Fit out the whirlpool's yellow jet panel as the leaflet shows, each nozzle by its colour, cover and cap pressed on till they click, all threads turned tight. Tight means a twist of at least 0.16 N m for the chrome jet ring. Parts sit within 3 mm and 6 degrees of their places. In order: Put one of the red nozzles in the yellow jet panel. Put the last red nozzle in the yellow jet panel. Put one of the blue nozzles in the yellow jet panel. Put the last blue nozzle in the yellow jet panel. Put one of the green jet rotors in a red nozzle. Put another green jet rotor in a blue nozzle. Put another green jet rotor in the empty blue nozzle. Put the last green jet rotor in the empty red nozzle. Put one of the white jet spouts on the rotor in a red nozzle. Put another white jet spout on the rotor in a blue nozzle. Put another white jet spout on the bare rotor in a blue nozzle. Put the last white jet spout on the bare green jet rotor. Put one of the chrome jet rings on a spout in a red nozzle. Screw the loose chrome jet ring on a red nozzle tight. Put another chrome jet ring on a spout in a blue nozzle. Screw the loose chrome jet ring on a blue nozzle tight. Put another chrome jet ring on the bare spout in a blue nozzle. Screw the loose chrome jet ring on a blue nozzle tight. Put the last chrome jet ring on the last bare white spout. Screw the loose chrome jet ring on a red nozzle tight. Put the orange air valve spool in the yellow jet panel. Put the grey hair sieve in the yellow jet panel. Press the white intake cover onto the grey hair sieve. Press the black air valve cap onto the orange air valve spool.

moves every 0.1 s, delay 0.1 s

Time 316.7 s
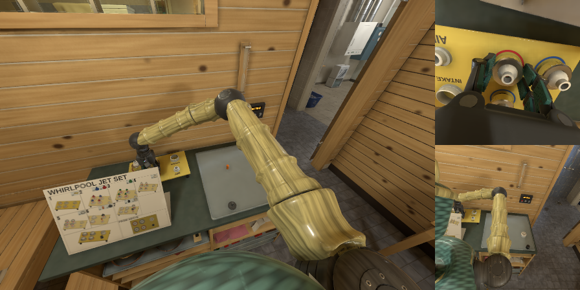C540 R403667388500600500401500488055e511556376 E478540

R500502500500552500500e496492497
R500502500500552500500
R500502500500553500500e493488495
R500502500500553500500
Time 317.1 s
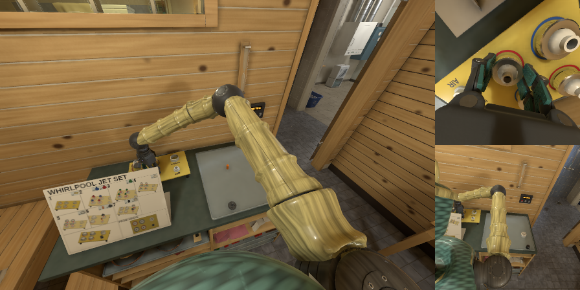C540 R403667388500600500425500566055e508550374 E478540

R499502500500553500500e491486493
R499502500500554500500
R499502500500554500500e489486492
R499502500500555500500
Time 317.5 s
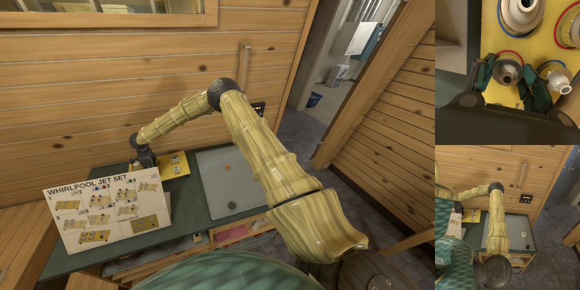C540 R403667388500600500494500600055e503543371 E478540

R499501500500555500500e487484490
R499501500500555500500
R499501500500555500500e485484488
R499501500500555500500
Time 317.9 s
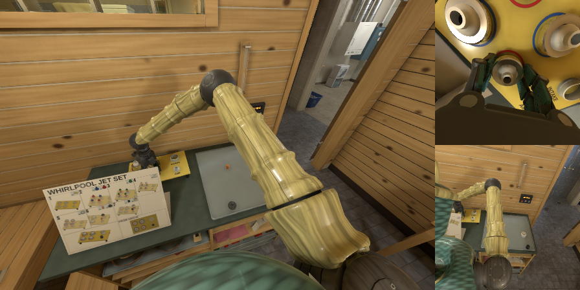C540 R403667388500600500569500572055e497536366 E478540

R499501500500555500500e483486487
R499501500500555500500
R499501500500555500500
R500501500500555500500e480486483
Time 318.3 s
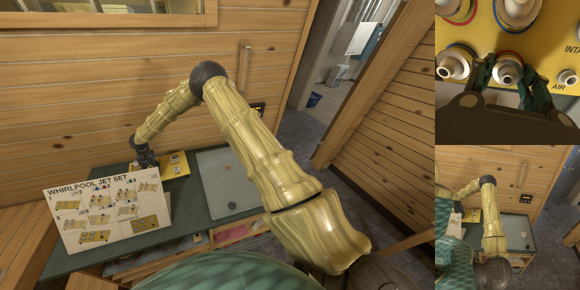C540 R403667388500600500600500499055e489529359 E478540

R500501500500555500500
R500501500500555500500
R500501500500555500500e478489479
R500501500500555500500
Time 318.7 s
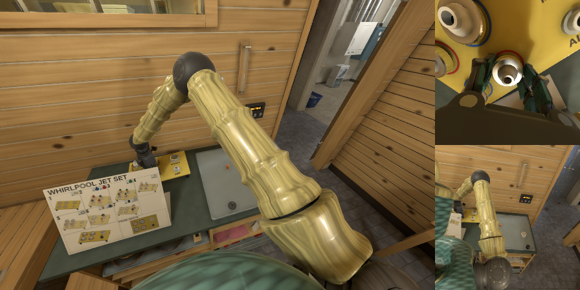C540 R403667388500600500567500426055e481524351 E478540

R500501500500554500500
R500501500500551499500e478493479
R500501500500546499500
R500501500500534499500
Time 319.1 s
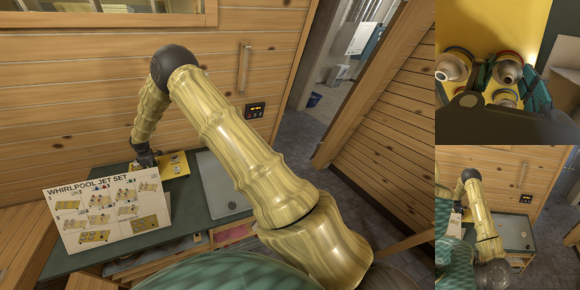C540 R403667388500600500496500400055e472521342 E478540

R500501499500523500500
R500501499500512500500
hold
hold
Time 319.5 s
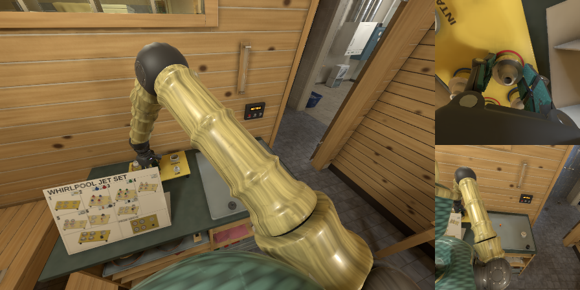C540 R403667388500600500467500406055e469520339 E478540

R500501500500500500511
hold
hold
hold
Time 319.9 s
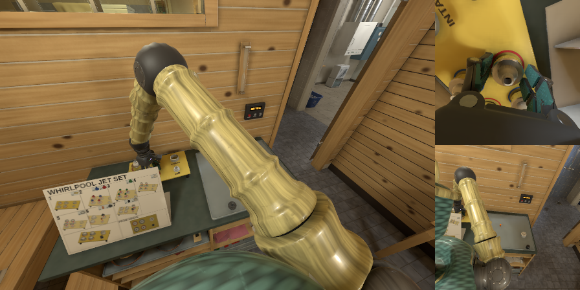C540 R403668388500600500466500406066e469520339 E478540

R500499499500499500500
R500500499500493500500
R500500500500484500500
R500500500500473500500e514504515
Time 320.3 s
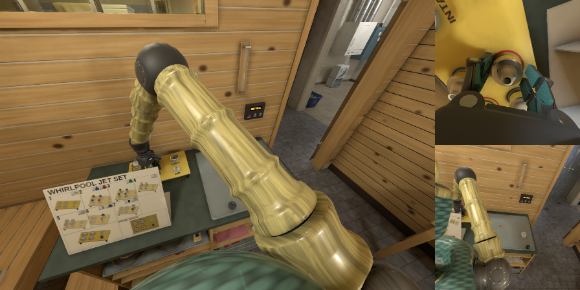C540 R403668388500600500477500403066e470520340 E478540

R500499500500463500500
R501500500500455500500
R501499500500450500500e521508521
R500500500500448500500
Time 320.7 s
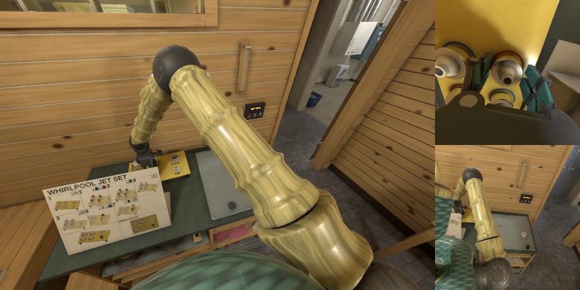C540 R403667388500600500540500408066e478522348 E478540

R500500500500448500500e523511522
R500500500500448500500
R500500500500448500500e522514521
R500500500500448500500
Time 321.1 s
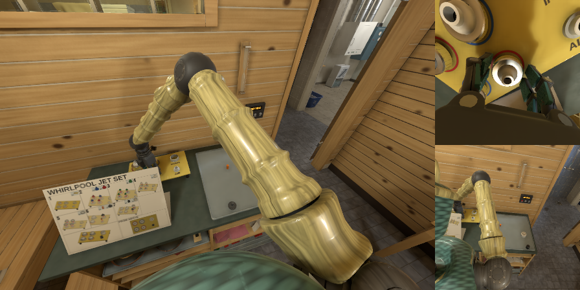C540 R403668388500600500593500463066e487528357 E478540

R500500500500447500500
R500500500500447500500e518516516
R500500500500447500500
R500500500500448500500e518518515
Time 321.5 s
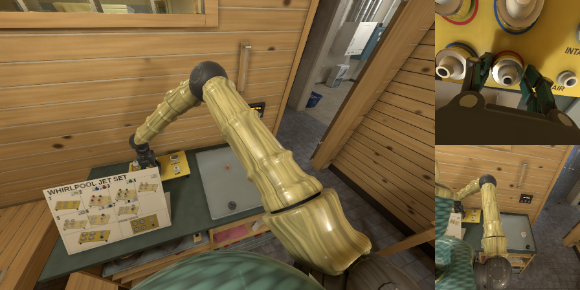C540 R403668388500600500595500530066e493532362 E478540

R500500500500448500500
R500500500500447500500e516518513
R500500499500448500500
R500500500500448500500e513516510
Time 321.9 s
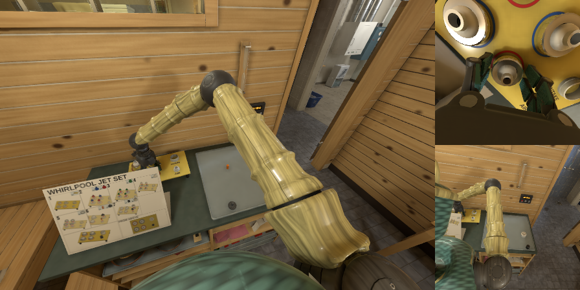C540 R403667388500600500537500593066e502541369 E478540

R500500500500447500500
R500500500500447500500e511517509
R500500499500447500500
R500500500500448500500e510515507
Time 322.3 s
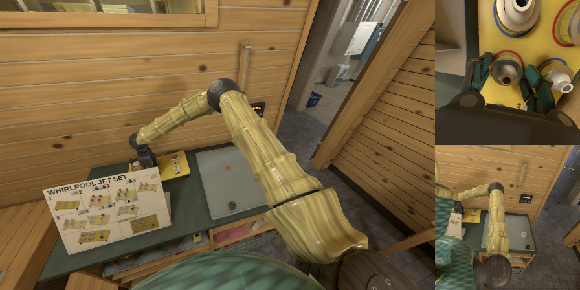C540 R403668388500600500460500592066e506548373 E478540

R499500500500448500500
R500501500500448500500e508513505
R500500500500447500500
R501500499500448500500e508513505
